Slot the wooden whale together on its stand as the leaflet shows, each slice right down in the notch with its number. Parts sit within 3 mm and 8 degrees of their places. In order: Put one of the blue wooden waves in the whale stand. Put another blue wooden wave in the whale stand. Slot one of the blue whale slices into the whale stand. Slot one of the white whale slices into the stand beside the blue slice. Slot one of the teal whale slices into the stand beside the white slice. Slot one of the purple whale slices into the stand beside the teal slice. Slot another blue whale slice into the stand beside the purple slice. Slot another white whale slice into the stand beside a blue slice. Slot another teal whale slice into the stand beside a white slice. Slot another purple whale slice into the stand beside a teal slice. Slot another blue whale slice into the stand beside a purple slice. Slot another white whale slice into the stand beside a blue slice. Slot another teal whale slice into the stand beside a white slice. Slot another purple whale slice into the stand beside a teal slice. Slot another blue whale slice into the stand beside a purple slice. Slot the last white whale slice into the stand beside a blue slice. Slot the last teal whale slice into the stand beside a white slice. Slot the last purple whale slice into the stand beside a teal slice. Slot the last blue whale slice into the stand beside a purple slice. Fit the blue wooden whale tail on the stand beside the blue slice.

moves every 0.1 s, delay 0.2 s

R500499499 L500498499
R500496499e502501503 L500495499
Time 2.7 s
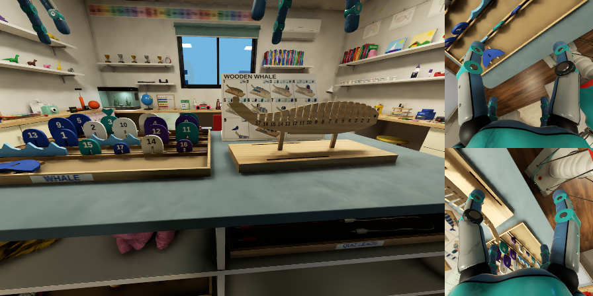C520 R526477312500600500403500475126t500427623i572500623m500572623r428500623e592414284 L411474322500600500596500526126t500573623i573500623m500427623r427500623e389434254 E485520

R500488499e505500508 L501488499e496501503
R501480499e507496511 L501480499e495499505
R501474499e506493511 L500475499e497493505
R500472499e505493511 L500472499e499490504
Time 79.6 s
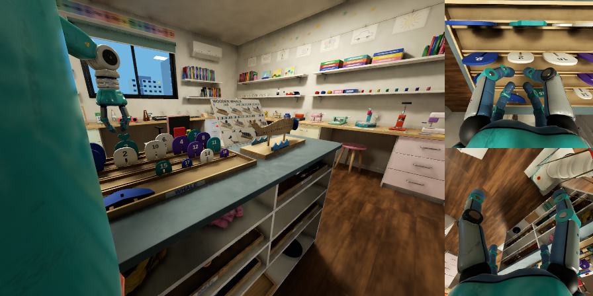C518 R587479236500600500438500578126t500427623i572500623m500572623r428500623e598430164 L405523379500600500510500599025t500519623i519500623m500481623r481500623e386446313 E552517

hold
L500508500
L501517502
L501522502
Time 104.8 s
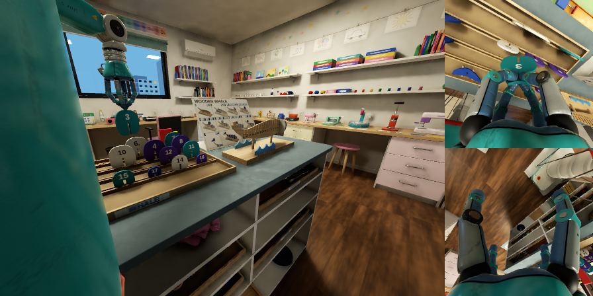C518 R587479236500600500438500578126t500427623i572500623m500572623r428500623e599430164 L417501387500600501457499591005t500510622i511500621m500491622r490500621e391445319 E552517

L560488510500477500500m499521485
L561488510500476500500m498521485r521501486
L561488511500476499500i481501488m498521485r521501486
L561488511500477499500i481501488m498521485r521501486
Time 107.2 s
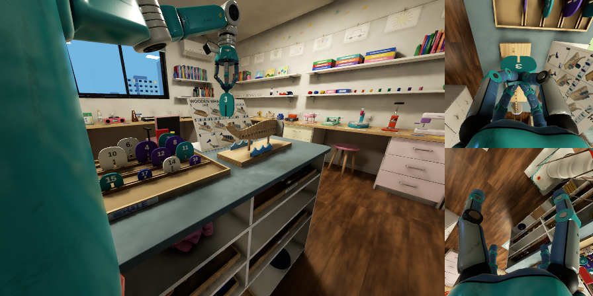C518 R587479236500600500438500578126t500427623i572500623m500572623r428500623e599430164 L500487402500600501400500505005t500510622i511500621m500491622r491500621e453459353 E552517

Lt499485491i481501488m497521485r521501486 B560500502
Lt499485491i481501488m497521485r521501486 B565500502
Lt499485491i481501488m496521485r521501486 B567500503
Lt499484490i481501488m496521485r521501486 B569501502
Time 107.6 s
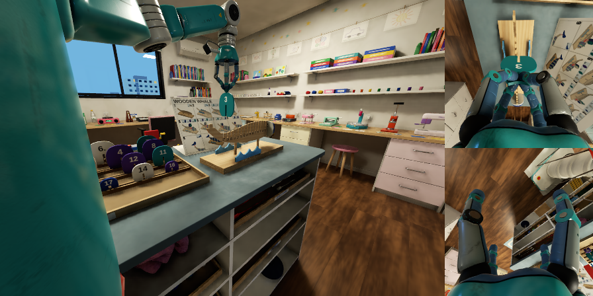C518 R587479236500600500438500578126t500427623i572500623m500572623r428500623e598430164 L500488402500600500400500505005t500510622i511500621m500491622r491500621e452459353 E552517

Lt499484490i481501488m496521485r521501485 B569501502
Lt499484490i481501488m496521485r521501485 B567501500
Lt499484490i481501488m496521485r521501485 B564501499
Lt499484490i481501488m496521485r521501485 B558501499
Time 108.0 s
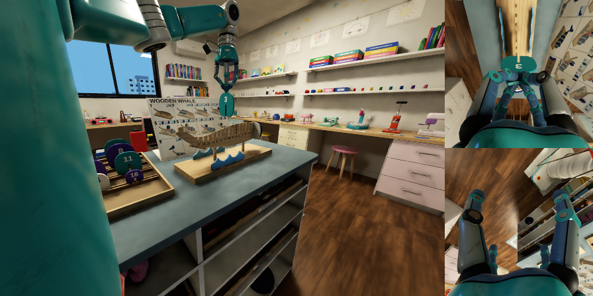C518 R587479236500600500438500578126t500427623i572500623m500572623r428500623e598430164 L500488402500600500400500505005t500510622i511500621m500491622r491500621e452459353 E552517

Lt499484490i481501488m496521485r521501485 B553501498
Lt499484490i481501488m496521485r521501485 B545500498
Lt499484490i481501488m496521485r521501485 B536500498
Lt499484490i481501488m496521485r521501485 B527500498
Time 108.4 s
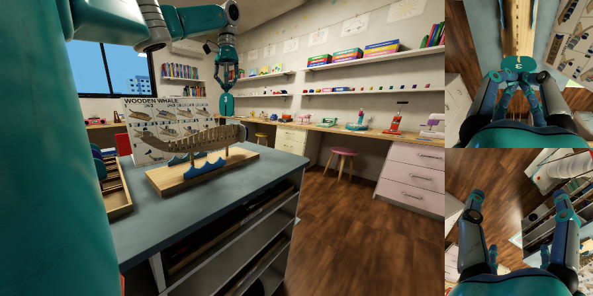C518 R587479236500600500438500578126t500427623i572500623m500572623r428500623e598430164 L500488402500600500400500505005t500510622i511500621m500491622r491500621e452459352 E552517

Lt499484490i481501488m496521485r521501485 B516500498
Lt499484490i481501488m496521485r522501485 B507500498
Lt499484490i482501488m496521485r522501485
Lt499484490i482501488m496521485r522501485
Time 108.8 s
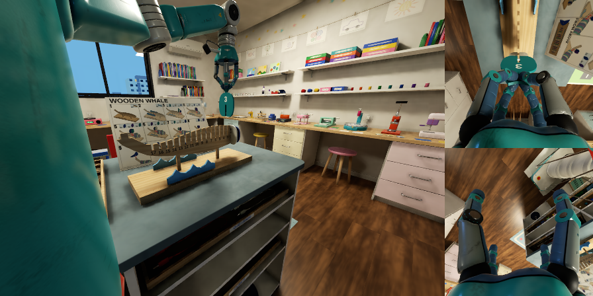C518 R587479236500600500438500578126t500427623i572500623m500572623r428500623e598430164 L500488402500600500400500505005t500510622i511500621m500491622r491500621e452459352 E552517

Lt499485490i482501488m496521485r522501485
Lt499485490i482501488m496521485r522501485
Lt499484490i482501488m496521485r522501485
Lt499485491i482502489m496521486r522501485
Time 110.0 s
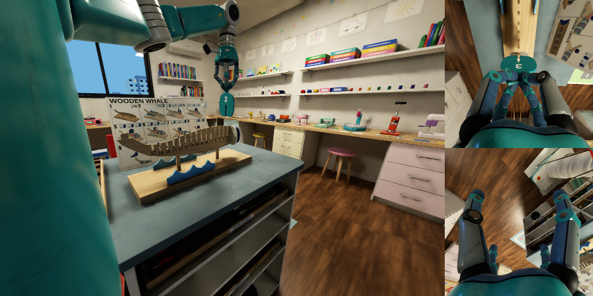C518 R587479236500600500438500578126t500427623i572500623m500572623r428500623e598430164 L500488402500600500400500505005t500510622i511500621m500491622r491500621e453459353 E552517

Lt499485491i482502489m495521486r522502485
Lt499485491i482502489m495521486r522502485
Lt499485491i482502489m495521486r522502485
Lt499484490i482502489m495521486r522502485
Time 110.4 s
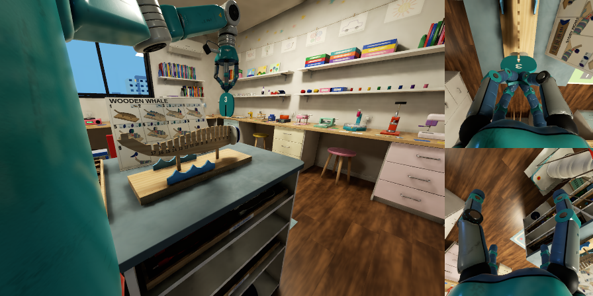C518 R587479236500600500438500578126t500427623i572500623m500572623r428500623e598430164 L500488402500600500400500505005t500510622i511500621m500491622r491500621e453459353 E552517

Lt499484490i482502489m495521486r522502485
L500498500t499484490i482502489m495521486r522502484
Lt499484490i482502489m495521486r522502484
Lt499485490i482502489m495521486r522502484
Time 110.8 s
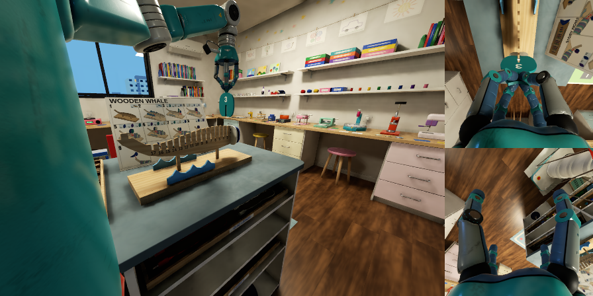C518 R587479236500600500438500578126t500427623i572500623m500572623r428500623e598430164 L500488402500600500400500505005t500510622i511500621m500491622r491500621e453459353 E552517

Lt499485490i482502489m495521486r522502484
Lt499484490i482502489m495521486r523502484
L500505499t499485491i482502489m495521486r522502484
L501516499501499500500t499485491i482502489m495521486r522502485
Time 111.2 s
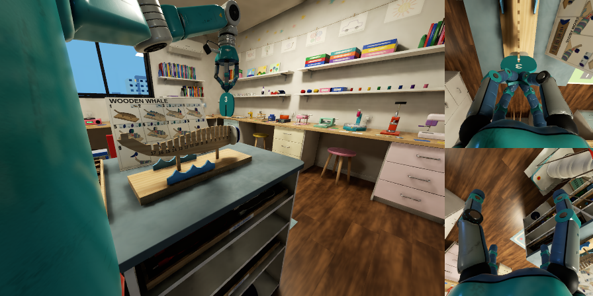C518 R587479236500600500438500578126t500427623i572500623m500572623r428500623e598430164 L500488402500600500400500505005t500510622i511500621m500491622r491500621e453459353 E552517

L500523500t498485490i482502489m495521485r522502484
L499522500t498484490i483502489m495521486r523502484
L499521499t498484490i483502489m495521486r523502484
L500521499t498485490i483502489m495521485r522502484
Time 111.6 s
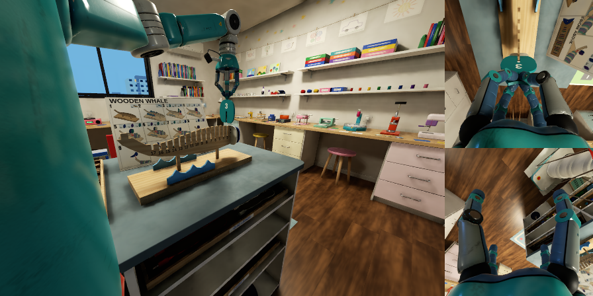C518 R587479236500600500438500578126t500427623i572500623m500572623r428500623e598430164 L501496402500600501400500504005t500510622i511500621m500491622r491500621e450463354 E552517

L500519500t498485490i483502489m495521485r522502484
L499515500t498485490i483502489m495521485r522502484
L499508499t498485490i483502489m495521485r522502484
Lt498485491i483502490m495520486r522502485
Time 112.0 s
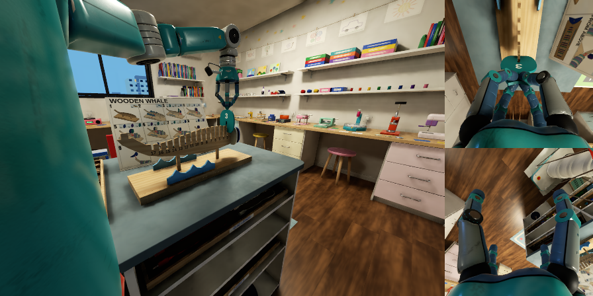C518 R587479236500600500438500578126t500427623i572500623m500572623r428500623e598430164 L501505402500600501400500504005t500510622i511500621m500491622r491500621e448467354 E552517

Lt498485491i483502490m495520486r522502485
Lt498485491i483502490m494520486r522502485
Lt498485490i483502489m494520486r523502484
Lt498484490i483502489m494520486r523502484
Lt498484490i483502489m494520486r522502484
L500500500t498485491i483502490m494520486r522502485
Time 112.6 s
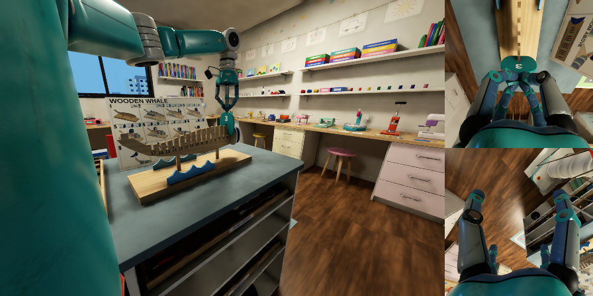C518 R587479236500600500438500578126t500427623i572500623m500572623r428500623e598430164 L501506402500600501400500504005t500510622i511500621m500491622r491500621e448467354 E552517

L500501500t498485491i483502490m494520486r522502485
L500503500t498485490i483502489m494520486r522502484
L499505500t498484490i483502489m494520486r523502483
L499509500t498484490i483502489m494520486r523502483
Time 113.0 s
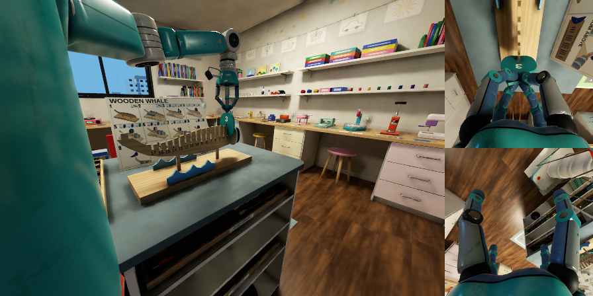C518 R587479236500600500438500578126t500427623i572500623m500572623r428500623e598430164 L501507402500600501400500504005t500510622i511500621m500491622r491500621e448467355 E552517

L499512500t498485490i483502489m494520486r522502484
L499516499500499499500t498485491i483502490m494520486r522502485
L500517499t498485490i483502489m494520486r522502484
L499516500t498485490i483502489m494520486r522502484
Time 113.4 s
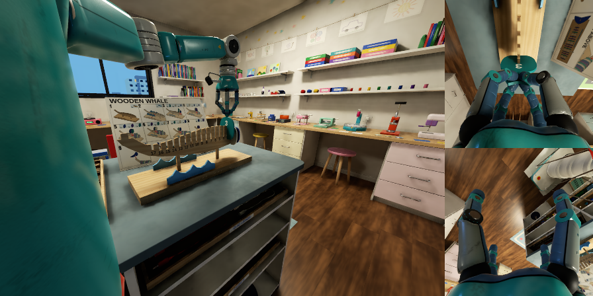C518 R587479236500600500438500578126t500427623i572500623m500572623r428500623e598430164 L501512402500600501400500504005t500510622i511500621m500491622r491500621e447470355 E552517

L500513500t498485491i483502490m494520486r522502484
L500508500t498485491i483502490m494520486r522502485
Lt498485491i483502490m494520486r522502484
Lt498485491i483502490m494520486r522502485
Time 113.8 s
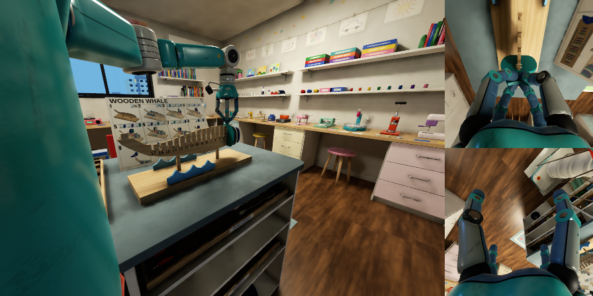C518 R587479236500600500438500578126t500427623i572500623m500572623r428500623e599430164 L501518402500600501400500503005t500510622i511500621m500491622r491500621e446472355 E552517

Lt498485490i483502489m494520486r521502485
L500499500t498485491i483502490m494520486r522502485
Lt498485491i483502490m494520486r522502485
Lt498485491i483502490m494520486r522502485
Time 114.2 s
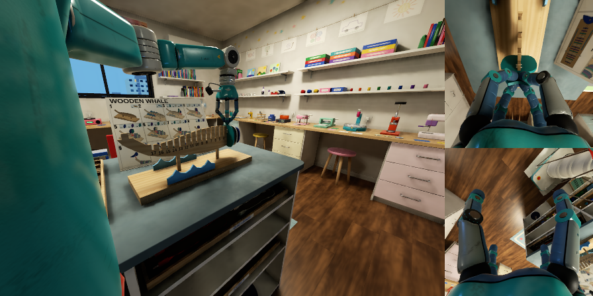C518 R587479236500600500438500578126t500427623i572500623m500572623r428500623e599430164 L501518402500600501400500503005t500510622i511500621m500491622r491500621e446472355 E552517

Lt498485491i483502490m494520486r522502485
Lt498485491i483502490m494520487r522502485
Lt498485491i484502490m494520487r522502485
Lt498485491i484502490m494520487r522502485
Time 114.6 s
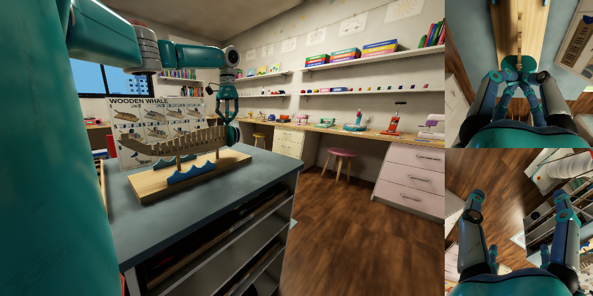C518 R587479236500600500438500578126t500427623i572500623m500572623r428500623e599430164 L501518402500600501400500503005t500510622i511500621m500491622r491500621e446472355 E552517

Lt498485491i484502490m493520487r522502485
Lt498485491i484502490m493520487r522502485
Lt499490494i489502494m498514492r515502491
Lt500498499i497500499m499503498r504500498
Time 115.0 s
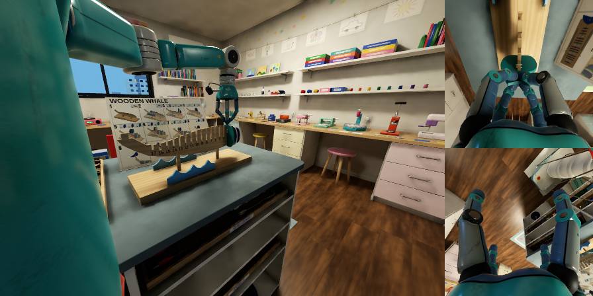C518 R587479236500600500438500578126t500427623i572500623m500572623r428500623e599430164 L501518402500600501400500503005t500510622i511500621m500491622r491500621e446472355 E552517

L500500500t500501500i501500500m500499500r499500500
Lt500502500i502500500m500498500r498500500
Lt500503500i503500500m500497500r497500500
Lt500505500i505500500m500494500r495500500
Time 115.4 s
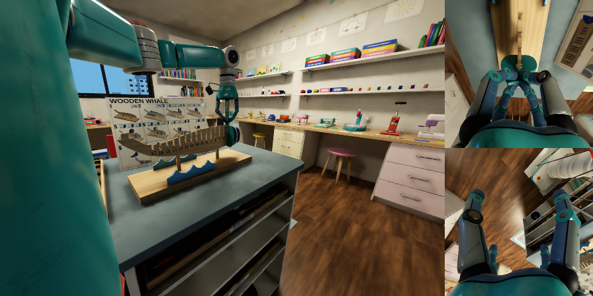C518 R587479236500600500438500578126t500427623i572500623m500572623r428500623e599430164 L501518402501600501400501503009t500512623i513500621m500489622r489500622e446472355 E552517

Lt500506500i508500501m500492500r493500500
L499499499t500506500i509500502m500494501r494500501
Lt500503500i504500501
Li499500501
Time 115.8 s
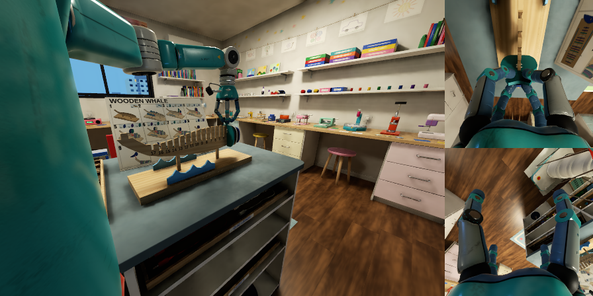C518 R587479236500600500438500578126t500427623i572500623m500572623r428500623e598430164 L501519402500600501400500503023t500519623i520500622m500482622r483500622e446472355 E552517

Lr499500501
hold
L499498500i499500500
hold
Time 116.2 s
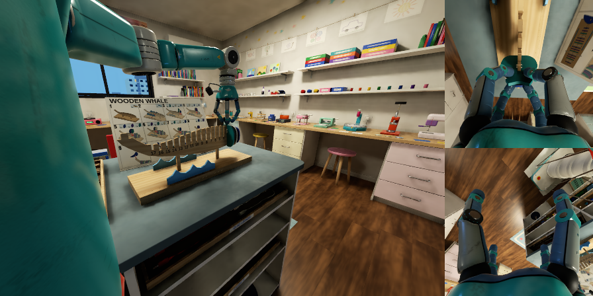C518 R587479236500600500438500578126t500427623i572500623m500572623r428500623e598430164 L501519402501600501400501503025t500520623i519500623m500481623r481500623e446472355 E552517

L499494499t500500501
L499485499
L496476499501503499500
L488471500504510497500
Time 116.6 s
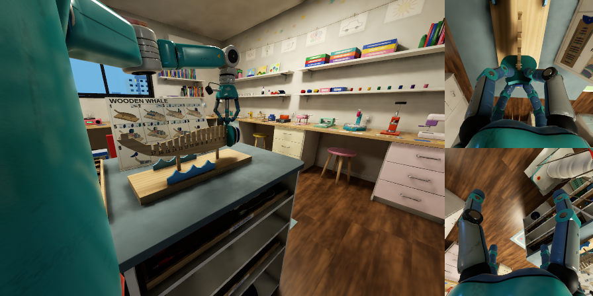C518 R587479236500600500438500578126t500427623i572500623m500572623r428500623e598430164 L501516402500600501400500503025t500520623i519500623m500481623r481500623e446471355 E552517

L477472500506517494500
L465482501509524492500
L458492501512529491500
L456498500514530492500
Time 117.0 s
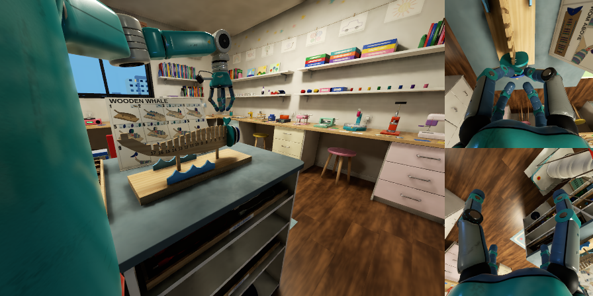C518 R587479236500600500438500578126t500427623i572500623m500572623r428500623e598430164 L492506403509599509404507527025t500520624i519500623m500481623r481500623e432466353 E552517

L457499500515529493500
L457499500517529494500
L457500500518529495500
L456500501519528496500
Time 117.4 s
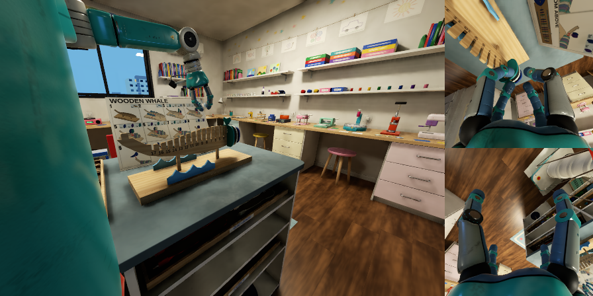C518 R587479236500600500438500578126t500427623i572500623m500572623r428500623e598430164 L474506403527594523426505567025t500520624i519500623m500481623r481500623e408457341 E552517

L457500502520527496500
L458500502521526498500e479481468
L458500502522525499500e479492472
L459500501523523499500e478501475
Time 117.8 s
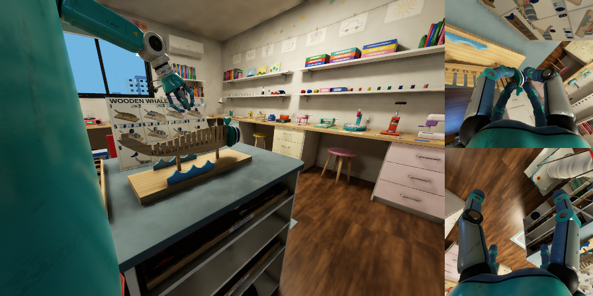C518 R587479236500600500438500578126t500427623i572500623m500572623r428500623e598430164 L456506404543583535458484589025t500520624i519500623m500481623r481500623e396445325 E552517

L459500502524522500500
L465500501521518501500
L474500501516514502500
L486500500509508502500
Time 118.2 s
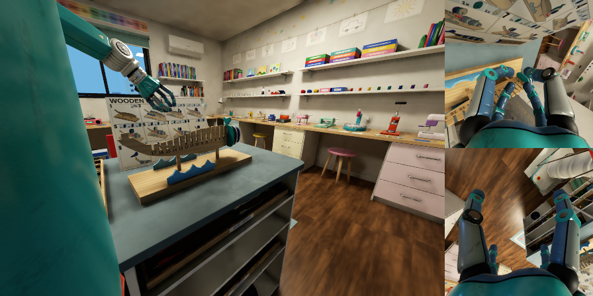C518 R587479236500600500438500578126t500427623i572500623m500572623r428500623e599430164 L439506405556570545485454588025t500520624i519500623m500481623r481500623e387447315 E552517

hold
hold
L500499500500500500500
hold
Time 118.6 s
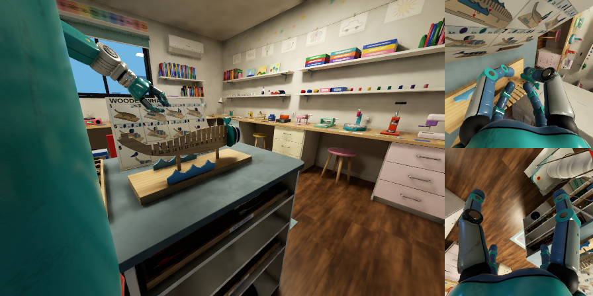C518 R587479236500600500438500578126t500427623i572500623m500572623r428500623e598430164 L436506405558567547492447585025t500520624i519500623m500481623r481500623e385449314 E552517

hold
B495500500
B487500500
B478500499
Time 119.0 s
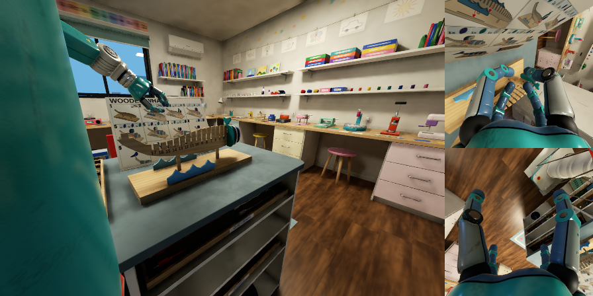C518 R587479236500600500438500578126t500427623i572500623m500572623r428500623e598430164 L436507405558567547492448585025t500520624i519500623m500481623r481500623e385449313 E552517

B470500498
B462501497
B455501498
B449501498
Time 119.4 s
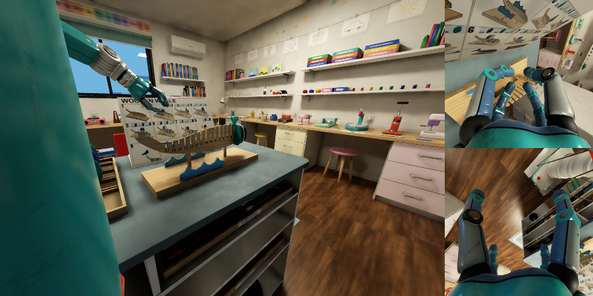C518 R587479236500600500438500578126t500427623i572500623m500572623r428500623e598430164 L436506405558567547492448585025t500520624i519500623m500481623r481500623e385449314 E552517

B442501498
B436501499
B433501500
B431501500
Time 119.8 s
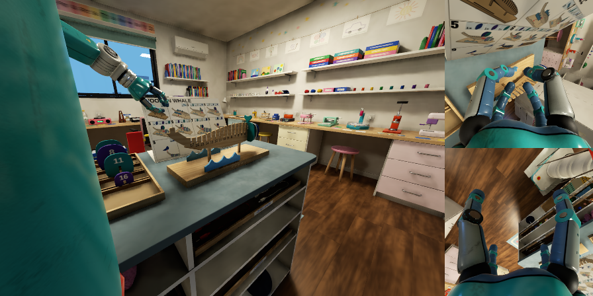C518 R587479236500600500438500578126t500427623i572500623m500572623r428500623e598430164 L436506405558567547492448585025t500520624i519500623m500481623r481500623e385449314 E552517

B429501501
B430500501
B430500502
B432500502
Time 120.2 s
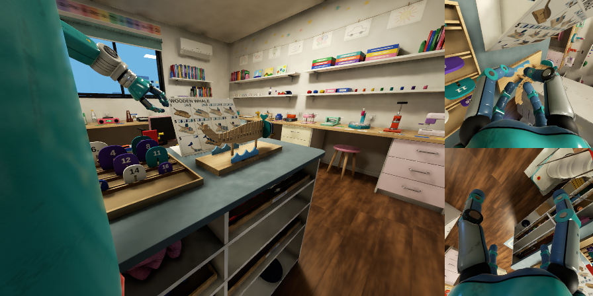C518 R587479236500600500438500578126t500427623i572500623m500572623r428500623e598430164 L436506405558567547492447585025t500520624i519500623m500481623r481500623e385449314 E552517

B435500502
B440500502
B445500502
B453500502
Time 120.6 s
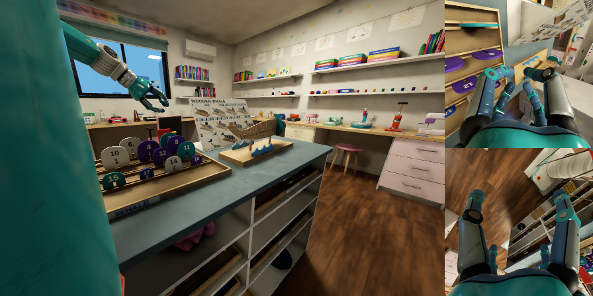C518 R587479236500600500438500578126t500427623i572500623m500572623r428500623e599430164 L436506405558567547492447585025t500520624i519500623m500481623r481500623e385450314 E552517

B459500502
B466500502
B475500502
B485500502
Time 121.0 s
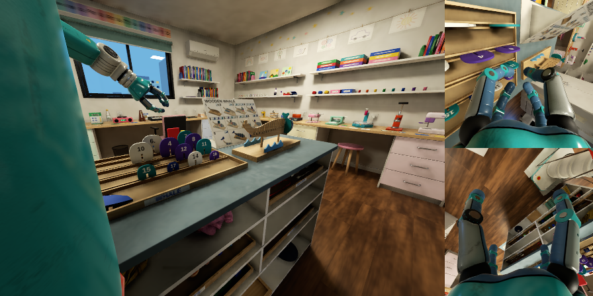C518 R587479236500600500438500578126t500427623i572500623m500572623r428500623e599430164 L436506405558567547492447585025t500520624i519500623m500481623r481500623e385450314 E552517

B493500502
hold
hold
hold
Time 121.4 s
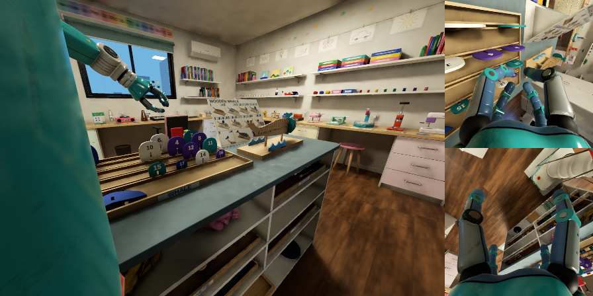C518 R587479236500600500438500578126t500427623i572500623m500572623r428500623e598430164 L436506405558567547492447585025t500520624i519500623m500481623r481500623e385449314 E552517

hold
hold
hold
L501508500
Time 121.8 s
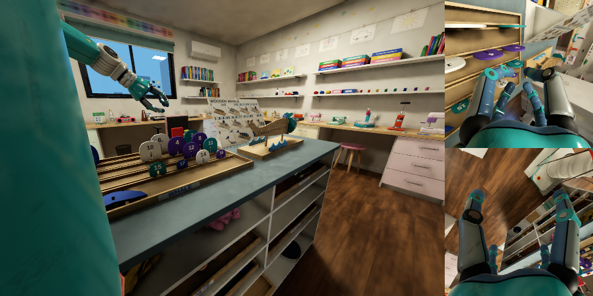C518 R587479236500600500438500578126t500427623i572500623m500572623r428500623e599430164 L436506405558567547492447585025t500520624i519500623m500481623r481500623e385449314 E552517

L501519500
L502529500
L503535500
L503537500
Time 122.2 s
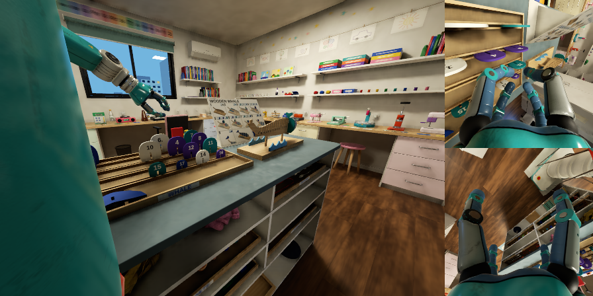C518 R587479236500600500438500578126t500427623i572500623m500572623r428500623e599430164 L436514405558567547492447585025t500520624i519500623m500481623r481500623e386452316 E552517

L502534500
L501525500
L500516500
L499507500
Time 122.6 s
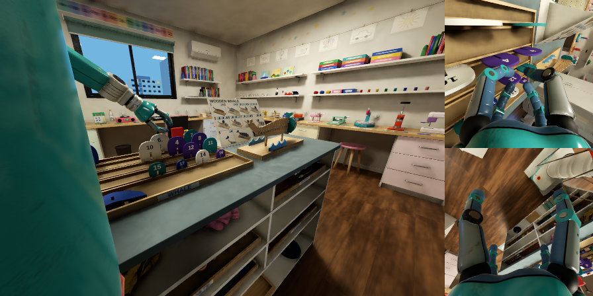C518 R587479236500600500438500578126t500427623i572500623m500572623r428500623e599430164 L438529405558567547492447585025t500520624i519500623m500481623r481500623e387456321 E552517

L499502500
hold
hold
hold
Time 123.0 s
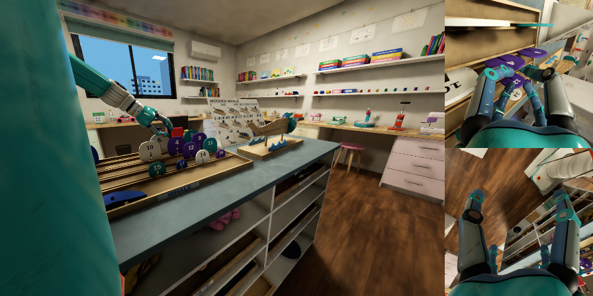C518 R587479236500600500438500578126t500427623i572500623m500572623r428500623e599430164 L438531405558567547492447585025t500520624i519500623m500481623r481500623e387457322 E552517

hold
hold
L499507499
L499516499
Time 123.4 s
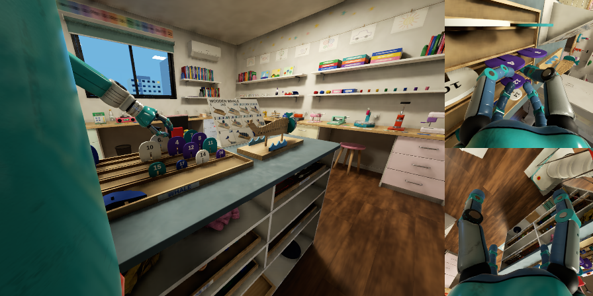C518 R587479236500600500438500578126t500427623i572500623m500572623r428500623e599430164 L438531405558567547492447585025t500520624i519500623m500481623r481500623e387457322 E552517

L499520499
L498520499t500499500r501500500
L499517499t500495498i494500498m500506498r506500498
L499512500t500497500i498500500m500502500r502500500e506502508
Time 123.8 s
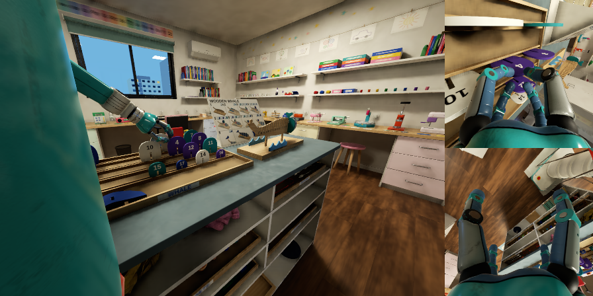C518 R587479236500600500438500578126t500427623i572500623m500572623r428500623e598430164 L437539405558567547492448585025t500520624i519500623m500481623r481500623e388461324 E552517

L499506500t500495498i494500498m500506498r506500497e505499506
Lt500501501i501500501m500499501r499500501e502499502
Li501500501
Lt500498501i498500501m500501501r501500501
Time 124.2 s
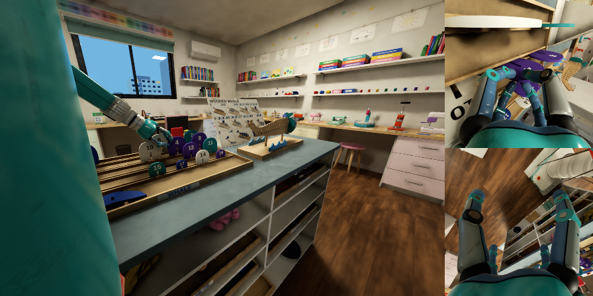C518 R587479236500600500438500578126t500427623i572500623m500572623r428500623e598430164 L437543405558567547492447585016t500515622i515500622m500486622r485500622e390462326 E552517

Lt500495500i496500500m500504500r504500500
Lt500494500i495500500r505500500
Lt500495500i495500500m500505500r505500500
Lt500499500i495500500m500505500r505500500
